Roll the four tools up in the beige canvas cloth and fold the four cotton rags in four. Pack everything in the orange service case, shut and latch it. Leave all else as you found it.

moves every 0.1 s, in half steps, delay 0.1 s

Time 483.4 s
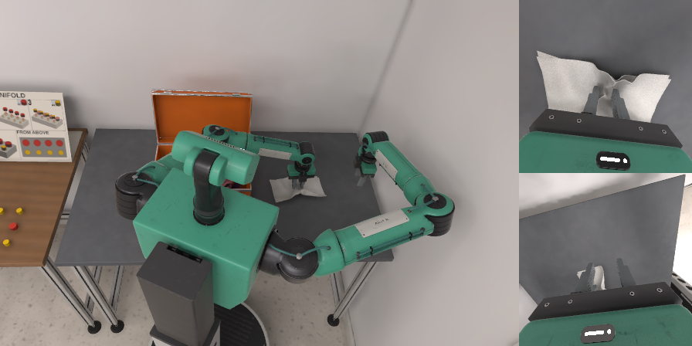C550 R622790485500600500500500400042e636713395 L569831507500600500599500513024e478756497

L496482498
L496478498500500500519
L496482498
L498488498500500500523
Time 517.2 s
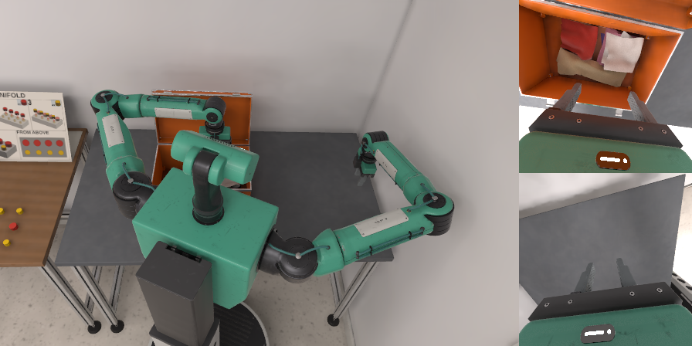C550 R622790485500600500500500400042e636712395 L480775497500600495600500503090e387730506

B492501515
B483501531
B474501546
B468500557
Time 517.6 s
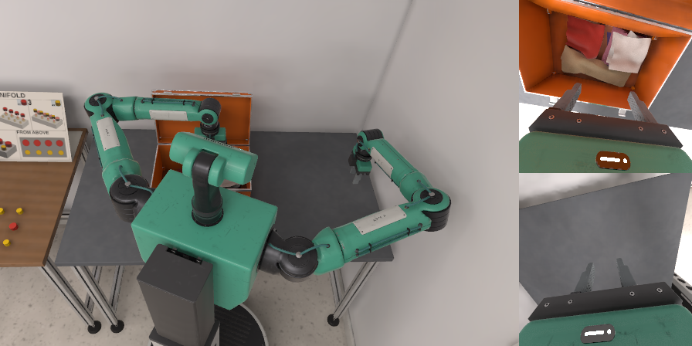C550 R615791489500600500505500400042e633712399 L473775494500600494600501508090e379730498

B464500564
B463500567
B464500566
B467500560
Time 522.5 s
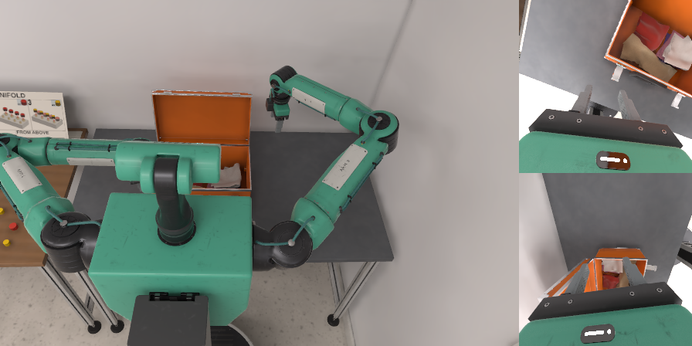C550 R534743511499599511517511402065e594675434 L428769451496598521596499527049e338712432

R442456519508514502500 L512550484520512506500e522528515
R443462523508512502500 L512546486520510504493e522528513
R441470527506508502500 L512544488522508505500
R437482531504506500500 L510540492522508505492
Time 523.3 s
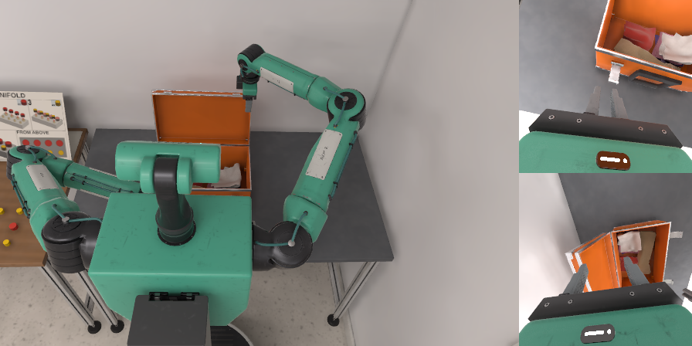C550 R507731525500598519503519402072e571669446 L433789448494585552599499513019e346728435

R437498537504500500500 L508532496526506503500e522530505
R437498537504500502500 L508532496526506503495
R435498537504500502500 L508532494524506503500
R439496535506500500500 L508528496522506503495
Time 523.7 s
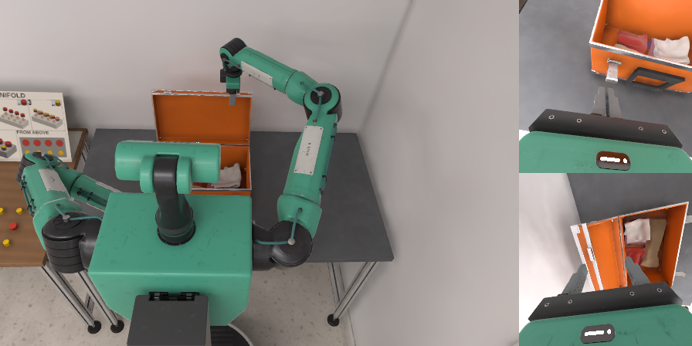C550 R493731533499598521503521402072e556671453 L435797447495573568600499508004e351736436

R447498529 L506522496518506502500
R457498523 L506518496514504500500
R472498515 L506510496510502500500
R486498508502500500500 L504506496
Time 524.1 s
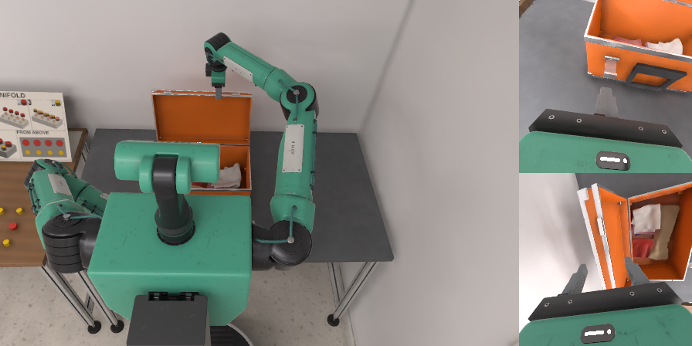C550 R480731541500597523503523403072e541674456 L436802447497563578600499504000e355742436

R496498502
hold
hold
hold
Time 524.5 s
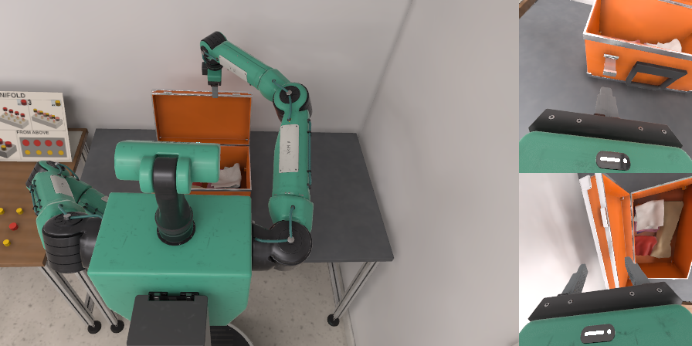C550 R478731542500597524503524403072e538675457 L436803447497562579600500504000e356743435

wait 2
R504498496 L502498498
hold
R504496496
hold
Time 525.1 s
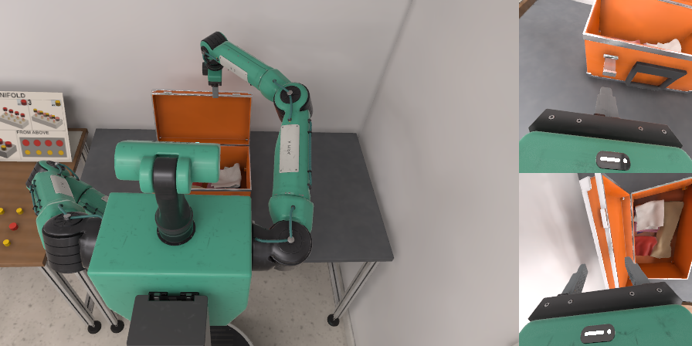C550 R478731542500597524503524403072e539675457 L437803447497562579600500504000e356743435

hold
R502500496
R502504498
R502508500
R502514502 L502498498
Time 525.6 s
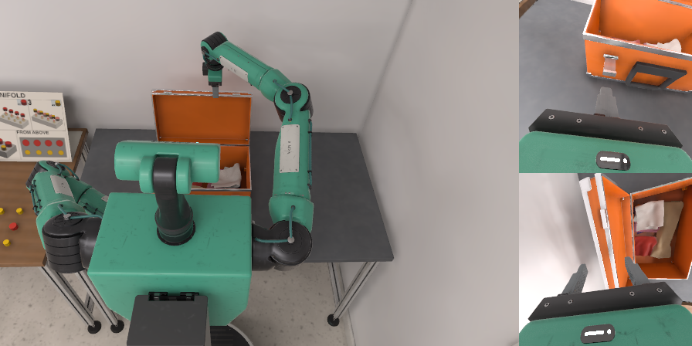C550 R479731542500597524503524403072e539675457 L437803447497562579600500504000e356743435

R500522504 Le504492506
R500530504
R502534504502500500497
R504534504
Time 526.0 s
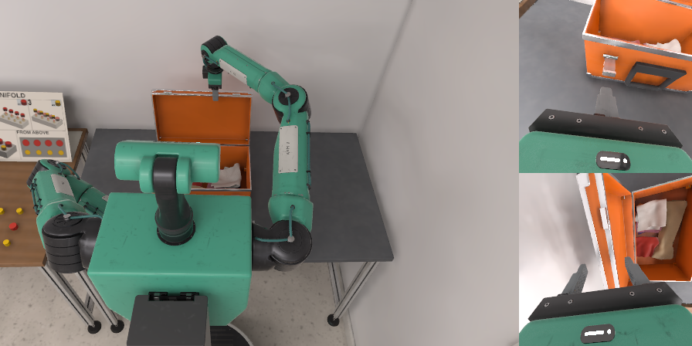C550 R478736544500597524503524403072e538678458 L437803447497562579600500504000e356743436

R502530502502500500495
R502522496
R502512486504500500495
R503502478506500500500e518488494
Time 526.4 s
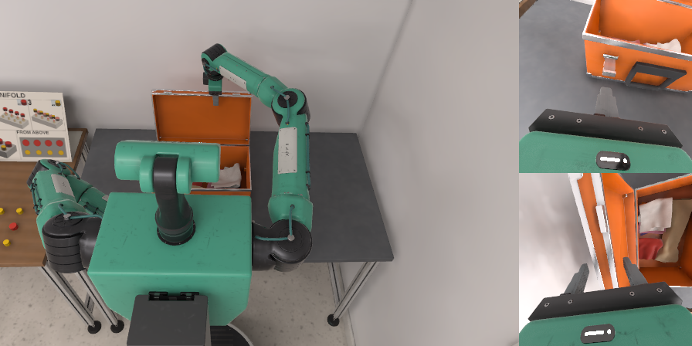C550 R478743544500597525503525403066e538681458 L437803447497562579600500504000e356743436

R503494472508500500496
R503490470508500502500
R503492468508500502500
R503494468508500500500
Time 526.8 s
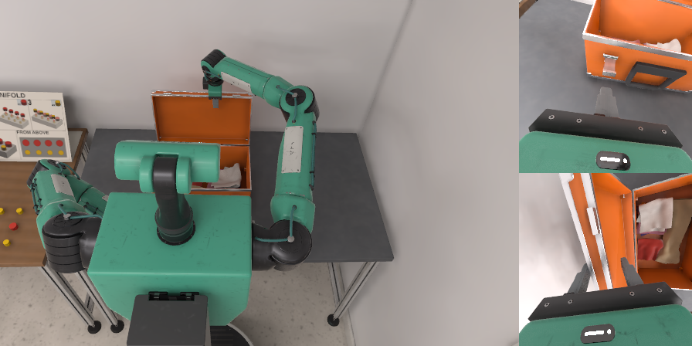C550 R479743540499595530503530405057e544676457 L437803447497562579600500504000e356743436

R503496468508500500500
R503498468508500500500
R503498466506500500497
R501498468506500500497
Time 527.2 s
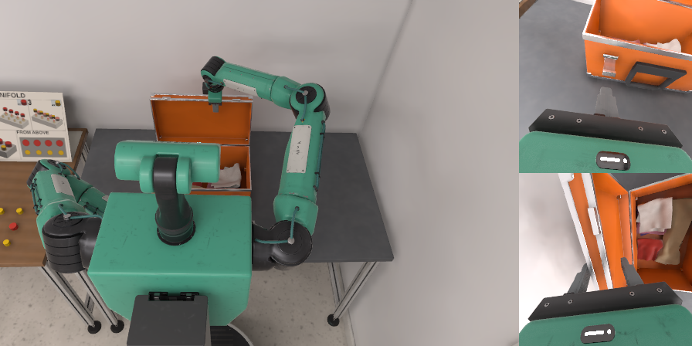C550 R479743533499593537503537407057e550672454 L437803447497562579600500504000e356743436

R501500470508500500500
R501500472506500500500
R503500476504500500500
R502500482504500500500
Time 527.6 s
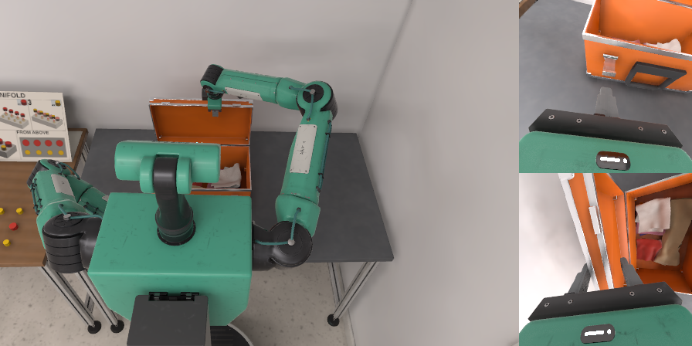C550 R479742527499591542503542409055e554669452 L437803447497562579600500504000e356743436

R502500488
hold
hold
R500498498
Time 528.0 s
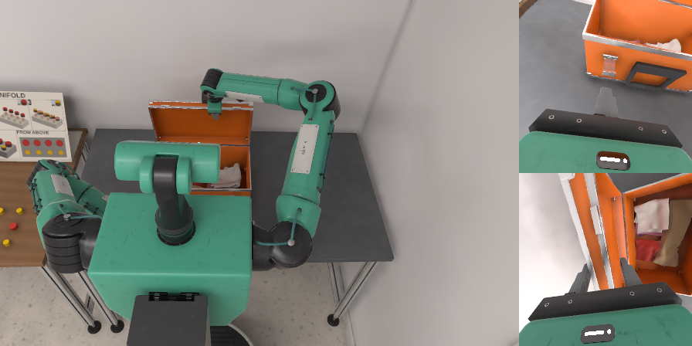C550 R479743525499590544503544410054e556668452 L437803447497562579600500504000e356743436

hold
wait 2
R502498492502500500500
R502500486504500500500
R503500478506500500500e504490494
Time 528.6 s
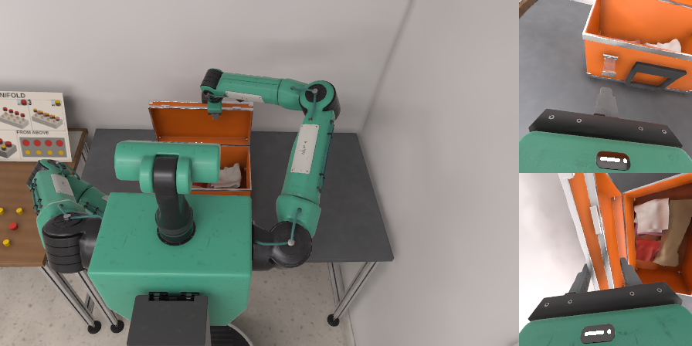C550 R479743525499590544503544410055e556668452 L437803447497562579600500504000e356743436

R503502470508500500500e506486492
R503506460508500500500
R501508456510500502500
R501512456510500502500
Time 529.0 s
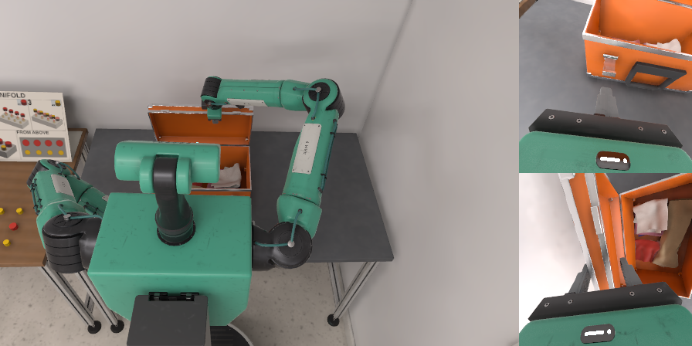C550 R479744519499587549503549413054e558664450 L437803447497562579600500504000e356743436

R503514456510500500500
R503514458512500500500
R501514458512500500500
R501518458510500500500
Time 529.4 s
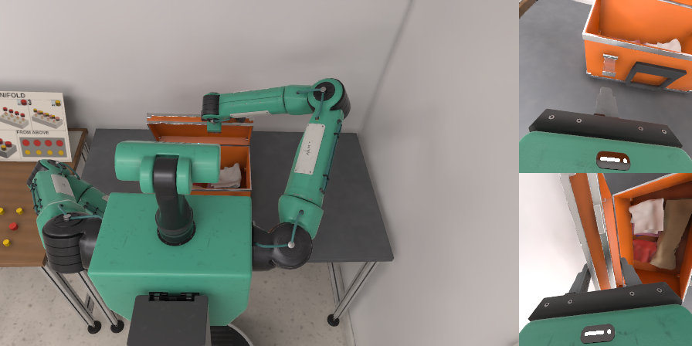C550 R480747510498583556503556417054e560663448 L437803447497562579600500504000e356743436

R503520460510500500500e496500502
R503520460510500500500
R501522462512500500500
R501526462512500500500
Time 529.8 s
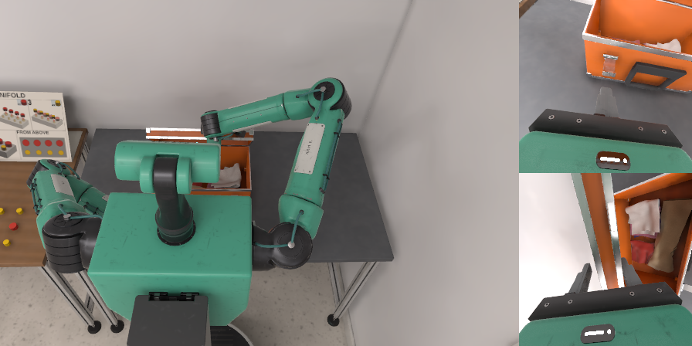C550 R480751501498578563502563422054e561663448 L437803447497562579600500504000e356743436

R501526464510500500500
R503528466510500500500
R503530468512500500500
R503530468512500500500e484524514
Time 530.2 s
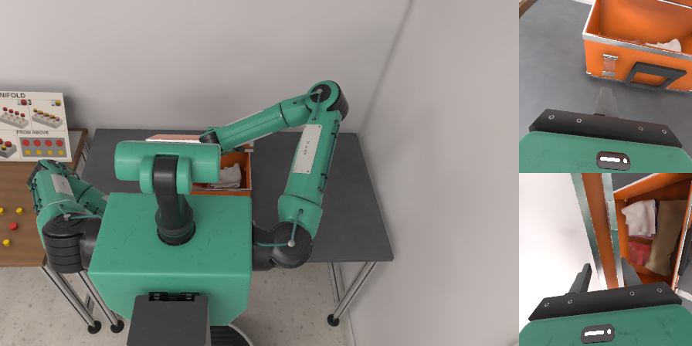C550 R480758493497572569502569428055e559667450 L437803447497562579600500504000e356743436

R501532470510500500500
R501534470510500500500
R501534474510500500500
R501534476510500500500
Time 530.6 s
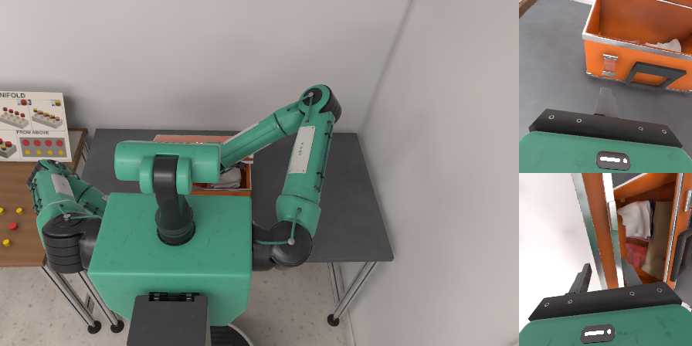C550 R480765487497566575502575434055e556673454 L437803447497562579600500504000e356743436

R503534476512502500500
R503534478512500500500e476536513
R500532480510500500500
R500528484508500500500
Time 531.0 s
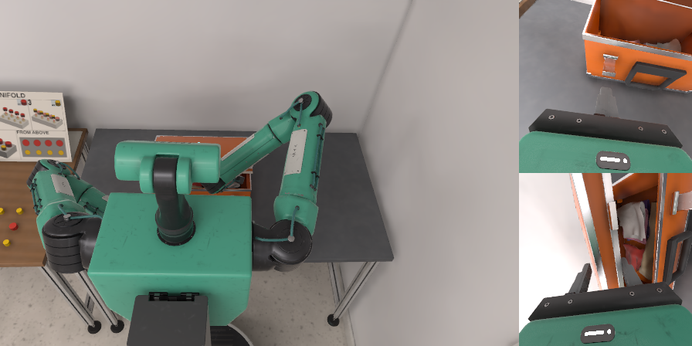C550 R481773482497559581502581441055e551682457 L437803447497562579600500504000e356743436

R502528486508500500503
R502526488508500500500
R502522492508500500500
R502518496506500500500
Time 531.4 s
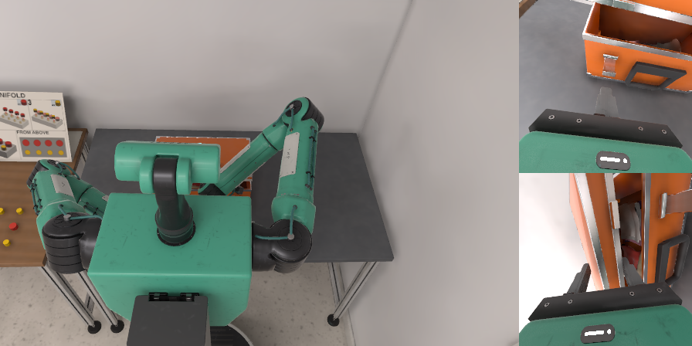C550 R481780480497554584502584446058e547689459 L437803447497562579600500504000e356743436

R502512500506500500500
R502508502
hold
R502500502
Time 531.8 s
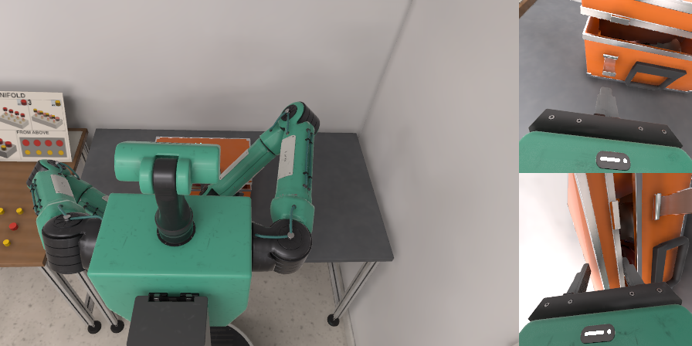C550 R481783479497550586502586450059e546694460 L437803447497562579600500504000e356743436

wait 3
R502498500
R502498498
R502498494
R502498488
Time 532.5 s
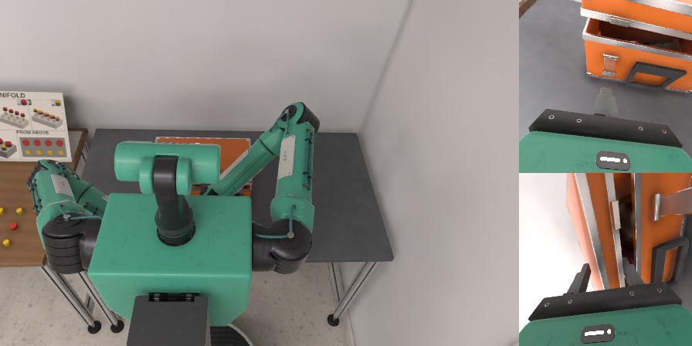C550 R481784479497550586502586450058e545694460 L437803447497562579600500504000e356743436

R500498484
R500498482
R500498480e494498502
R502498482
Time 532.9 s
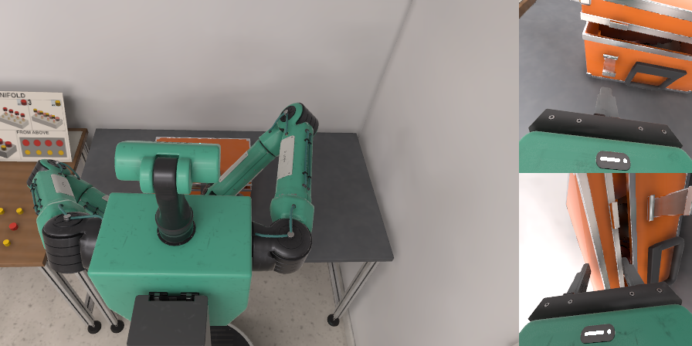C550 R481784477497550586502586450058e545695460 L437803447497562579600500504000e356743436

R502498482
R500498482500502500497
R500494482
R500492482496500500494
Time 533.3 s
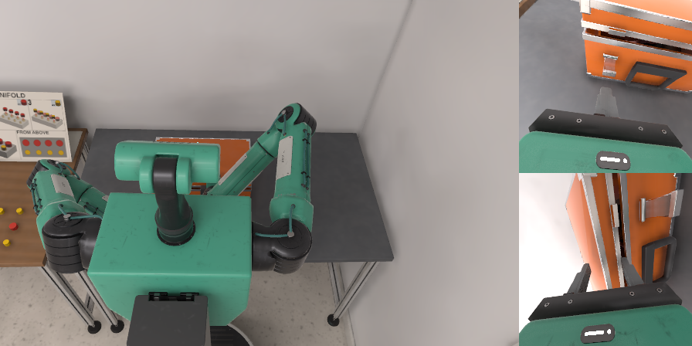C550 R481784474497550586502586450055e543696460 L437803447497562579600500504000e356743436

R500484484488498500500
R498474486484500500490
R498468490478500499500
R496468496474500499488
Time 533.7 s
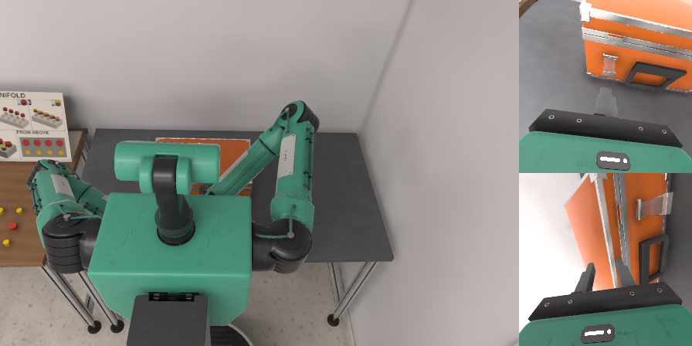C550 R480781470498557582502582444039e546692460 L437803447497562579600500504000e356743436

R492472506472500499500
R488482516470500499488e524456487
R485490526468500499500
R483494534468500499492
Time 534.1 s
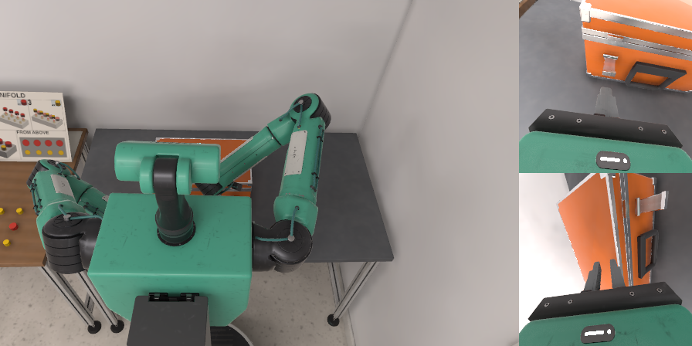C550 R479775472498573569502569427015e552682457 L437803447497562579600500504000e356743436

R483498536468500499500
R483502534470500499495
R483506532472500499500
R485510528472500499500
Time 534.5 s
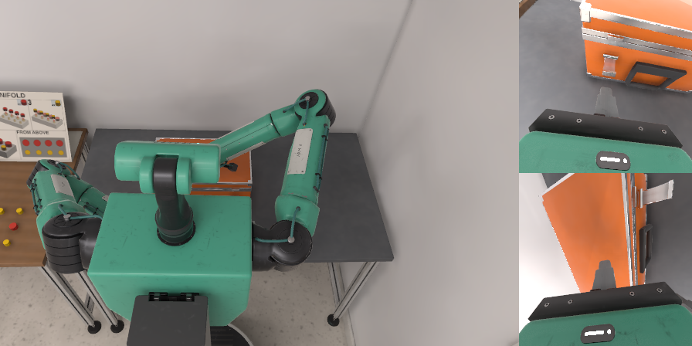C550 R475775480499587549503549413000e554678455 L437803447497562579600500504000e356743436

R487512526474500499500
R489514524478500499500
R491514522480500500500e486520508
R494514516484500500500e490516506
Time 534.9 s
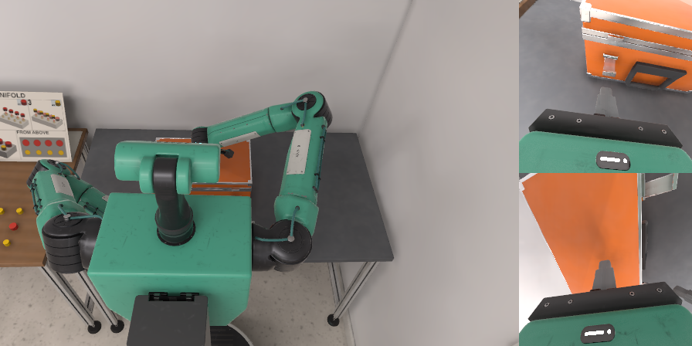C550 R471778486500595531503531405000e552681457 L437803447497562579600500504000e356743436

R494508510488498500500
R496504506
R500500502498500502500
hold
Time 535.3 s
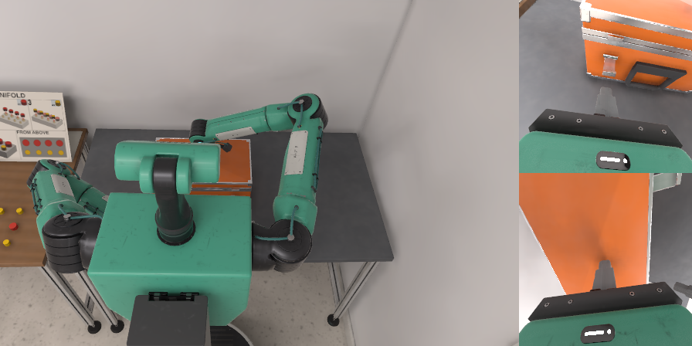C550 R470781490500598521504521402000e550684458 L437803447497562579600500504000e356743436

hold
hold
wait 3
R500500498
hold
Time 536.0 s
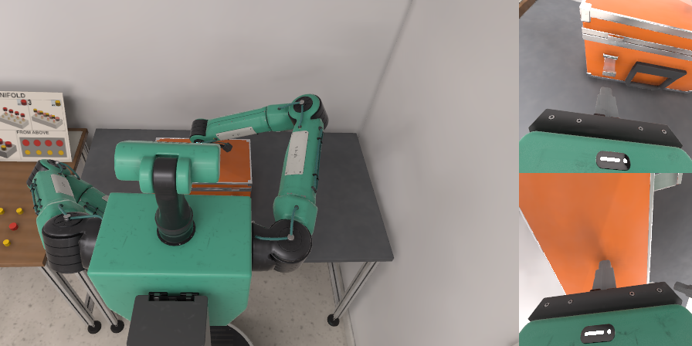C550 R470781490499598521503521402000e551684458 L437803447497562579600500504000e356743436

hold
hold
R502498498 L502502502502502500500
L504506506
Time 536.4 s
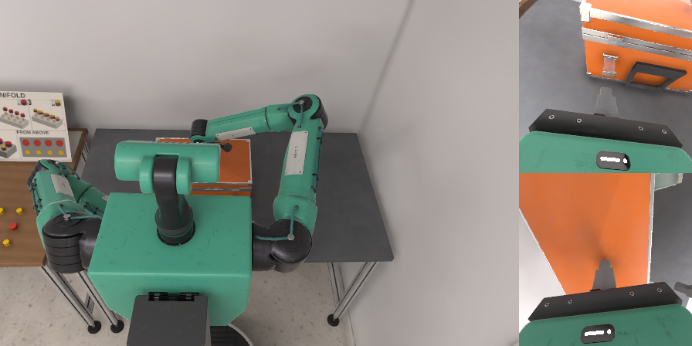C550 R470781490499598521503521402000e551684458 L437803447497562579600500504000e356743436

R502500498 L504508512502500500500
L506510516
R502502498 L506510516502500500500
R500504498 L504506514
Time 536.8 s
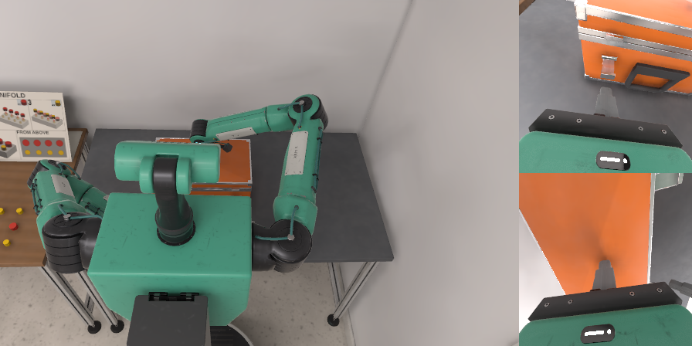C550 R470781490499598521503521402000e551685458 L437806450498561579600500503000e356743436

L502502512
R500502496 L500498512
R502502498 L500496512
R502504498 L502496510e502488506
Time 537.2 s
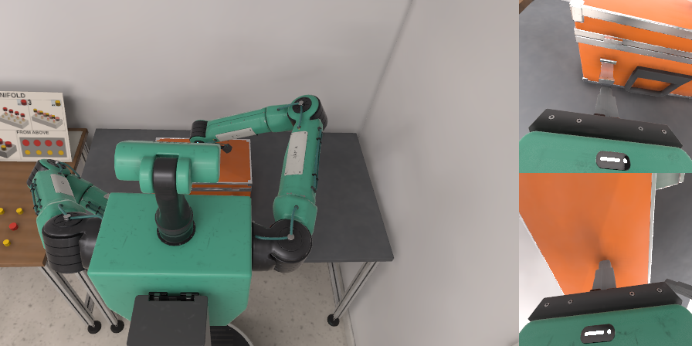C550 R470782490499598521503521402000e550685458 L438806454498560580600499503000e356743436

L502494508
R502502498 L502490506
R500502498 L500484502
R500502496 L500482500
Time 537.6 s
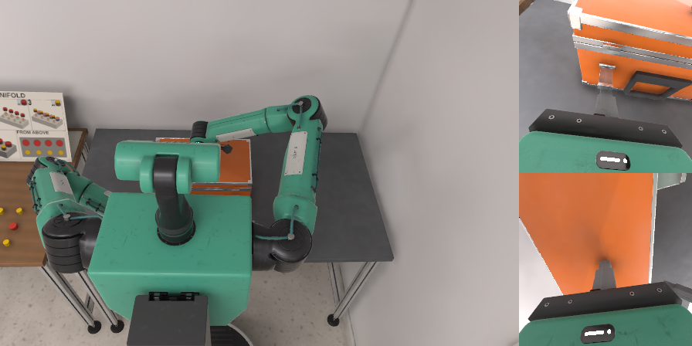C550 R470783490499598521503521402000e550686458 L438805455498560580600500503000e356740437

R500502496 L500480502
R502502498 L502480502
R502504498 L502482504
L500482508e502484506
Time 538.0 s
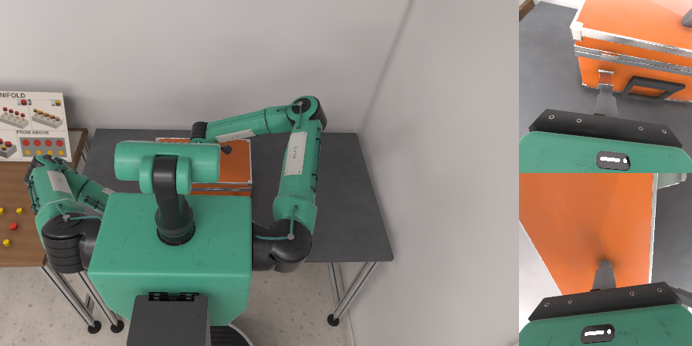C550 R470784490499598521503521402000e550686458 L438801456498560580600500503000e355739437

R502506498 L500482510
R502508498 L500484510
L500486510
R502510498 L502488510
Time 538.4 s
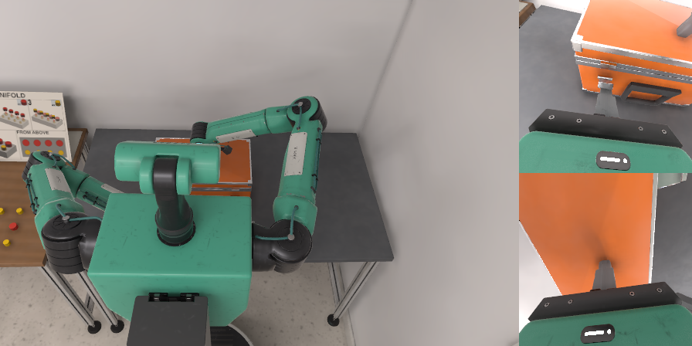C550 R470784490499598521503521402000e550686458 L437798458498560580600500503000e354736438

R502512498 L502488512
L502488512
R502514498 L500490512
L500492512
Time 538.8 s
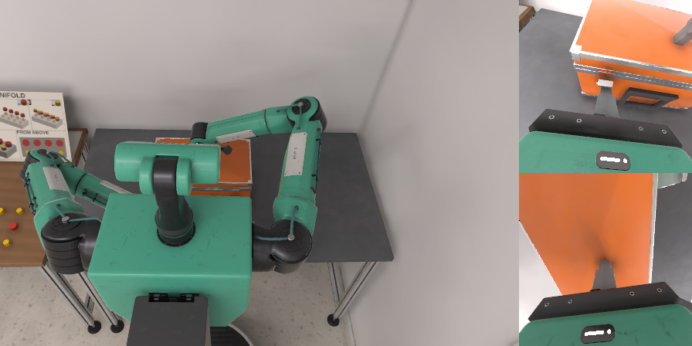C550 R470784490499598521503521402000e550687458 L438795461498560580600500503000e353734439

L500494512
L502496512
L502496512
L500496510e504490504
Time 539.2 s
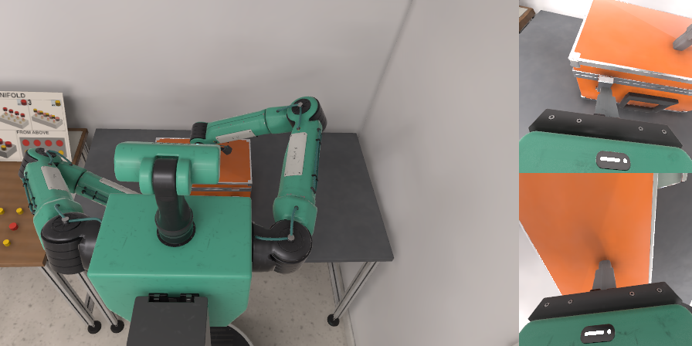C550 R470784490499598521503521402000e550687458 L437794464498560580600500503000e353732439

L500496510
L500496512
L500498516
L500500518
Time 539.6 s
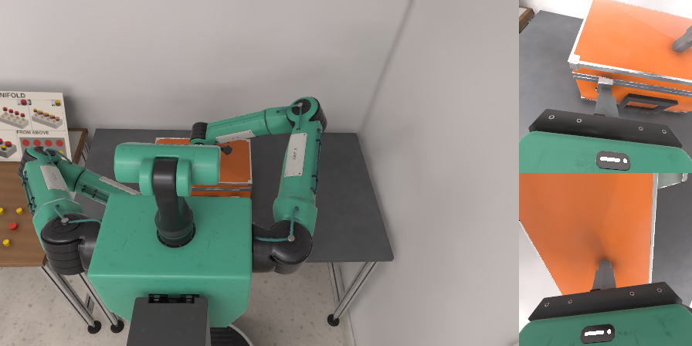C550 R470784490499598522503522402000e550687458 L437794464498561579600500503000e353731439

L500500518
L500498514
hold
hold
R500510492
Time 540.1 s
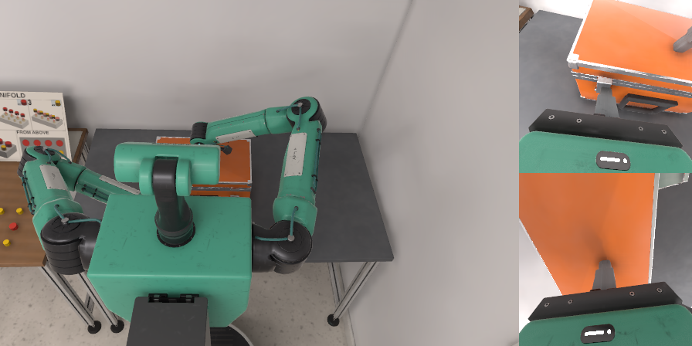C550 R470784491499597522503522403000e550687458 L437794466498561579600500503000e353730439

R500506492 L500498508
R500500492 L498496504
R498494492 L498496502
R488492492 L500496500
R478490495 L500498498
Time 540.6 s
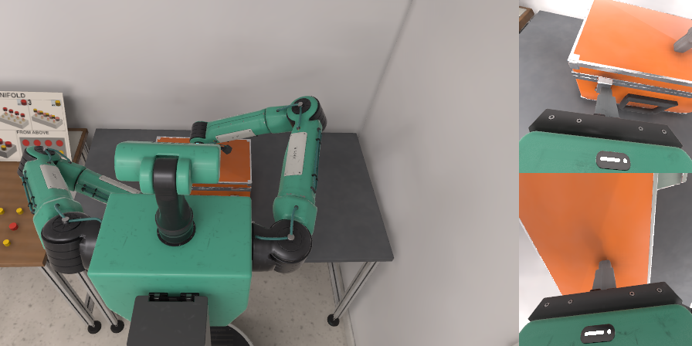C550 R469784490499598521503521402000e550686458 L437794466498561579600500503000e352731439

R466492495 L500498498
R454496495
R448498497e448506507
R446500495 L502498498
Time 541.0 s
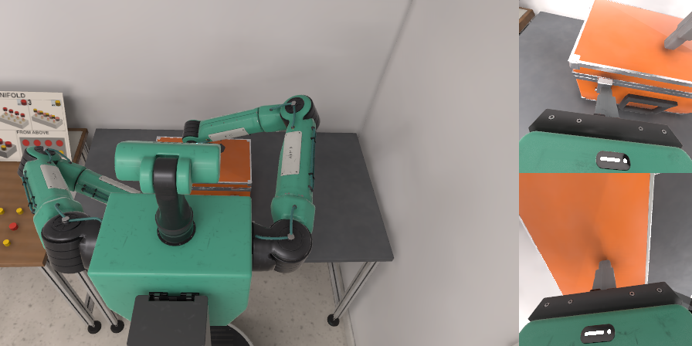C550 R462782490499598521503521402000e544687459 L437794465498560580600500503000e352731439

R448498495
R450498495500500500500 L502498496
R450498497
R454500497
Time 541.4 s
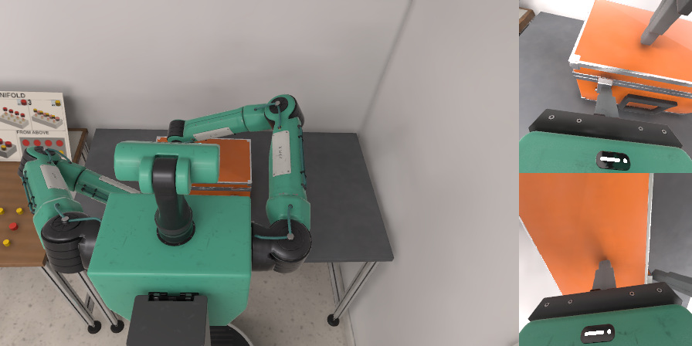C550 R450782489499598521503521402000e533688460 L437793465498560580600500503000e352731439

R464504495 L502498498
R476506495
R486508498
R494510500
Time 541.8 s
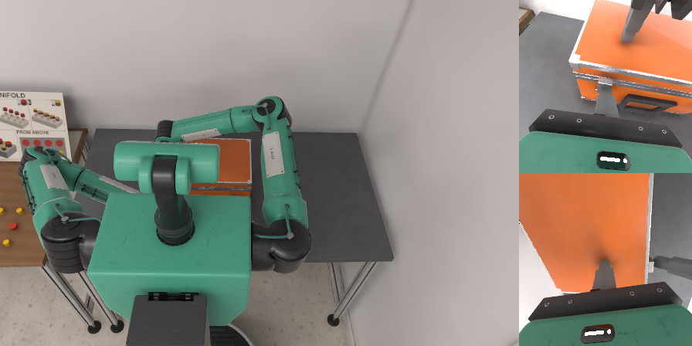C550 R441783489500598521504521402000e525690460 L437793465498560580600500503000e352731439

R498512498 L502498498
R498516500
R498522500 L498500502
R498526500
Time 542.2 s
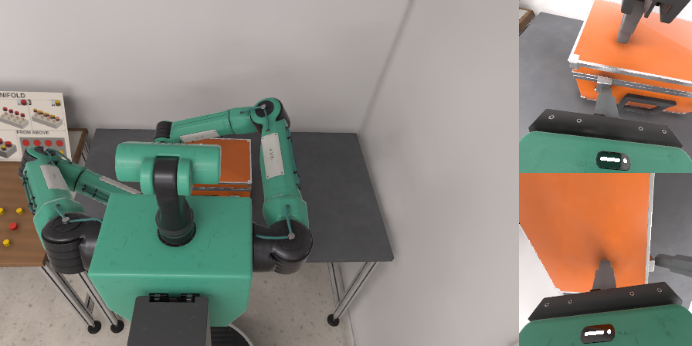C550 R441784489500598521503521402000e524691460 L437793465498560580600500503000e352731439

R498530500 L500500504
R498534500 L500500506
L500500506
R498536498 L498500508
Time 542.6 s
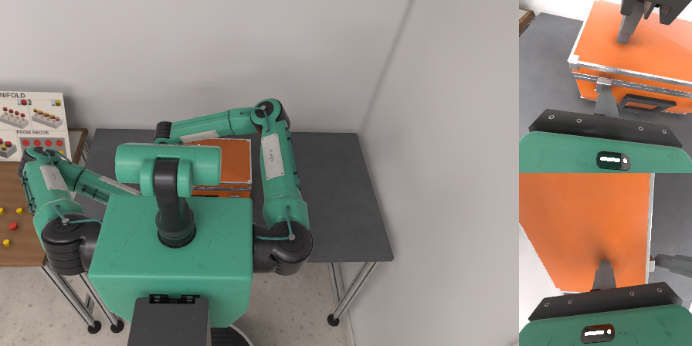C550 R441784489500598522503522402000e523692460 L438793465498560580600500503000e352731439

L498500510
L498500514e504492504
R498534496 L498498516
L498498520
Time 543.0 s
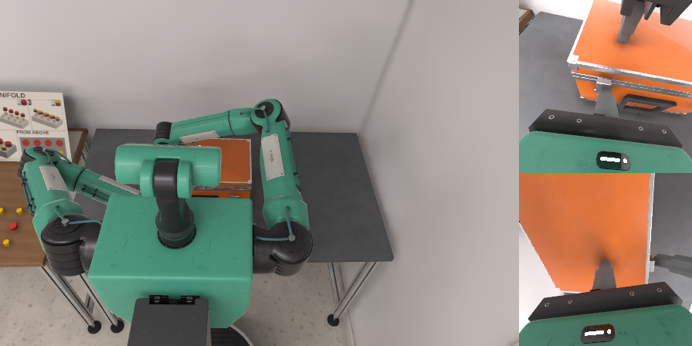C550 R441784489500598522503522403000e523692460 L438793466498561579600500503000e352730439

R498534494 L497498522
L497496524504498500500
L497496526
R498536490 L498498520
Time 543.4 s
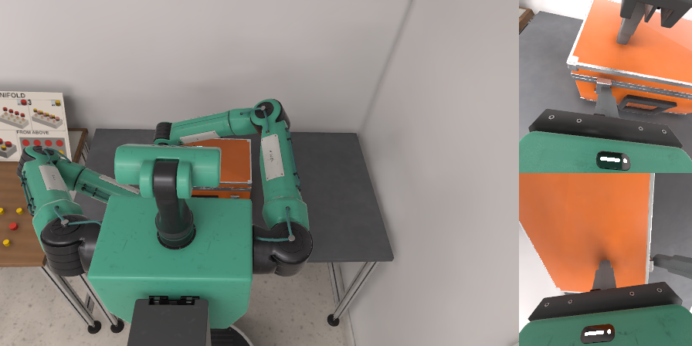C550 R441784489499597523503523403000e523692460 L438793467498561579600500503000e352730439

hold
hold
R498532490
R498528492 L498500516
R500522492 L498498510
